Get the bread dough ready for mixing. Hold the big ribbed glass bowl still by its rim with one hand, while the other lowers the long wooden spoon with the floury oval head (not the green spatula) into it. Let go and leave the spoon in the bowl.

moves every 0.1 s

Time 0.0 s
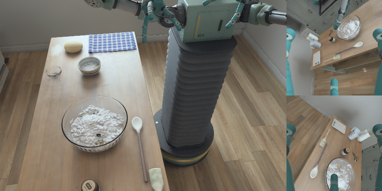C546 R512615448516543411402493479142t500418647i571541647m429541647e443616525 L569602465418541461468522592142t500582647i571459647m429459647e670618466

R501499502 L501499502
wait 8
R501498501500501499500t500501500i499500500m501500500
R501498501501504491500t500509500i492496500m508496500
R501498502503509481500t500512500i490494500m510494500
R501498502506516467500t500511500i491494500m509494500
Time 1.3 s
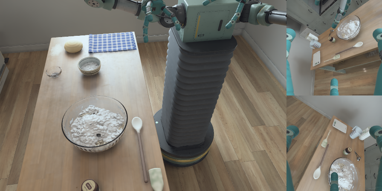C546 R512615448516542411401502483132t500426647i564537647m436537647e443616525 L569602465418541461468522592142t500582647i571459647m429459647e670618466

R501499502508521456500t500508499i491495499m509495499
R501499501509525449500t500506500i491495500m509495500
R502499502510526446500t500505500i491495500m509495500
R501498502510526445500t500506500i490494500m510494500
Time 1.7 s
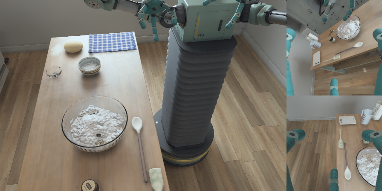C546 R512615448516543411417555512109t500435647i553531647m447531647e443617524 L569602465418541461468522592142t500582647i571459647m429459647e670618466

R501498502510526445500t500507500i490494500m510494500
R501499501509526446500t500508500i490494500m510494500
R501498501509526446500t500508500i490494499m510494499e500503493
R502499502510526446500t500508500i490494495m510494495
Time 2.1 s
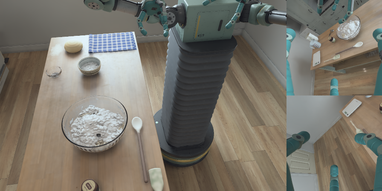C546 R512615448516542411474589538086t500444647i542524647m458524647e443618522 L569602465418541461468522592142t500582647i571459647m429459647e670618466

R502499502510525447500t500508500i490494491m510494491
R501499502508522455500t500508500i489493487m511493487
R499500501507517465500t500511495i491495490m509495490
R489509499507512477500t500512491i496498494m504498494
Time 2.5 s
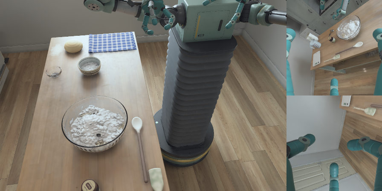C546 R512615448516543411535582546057t500455646i528516634m472516634e443619521 L569602465418541461468522592142t500582647i571459647m429459647e670618466

R477520495508508487500t500512489i498499498m502499498
R466531492509507493500t500511492i498499499m502499499
R461539489510506496500t500506500i495497498m505497498
R461545488511506496500t500496504i499500500m501500500
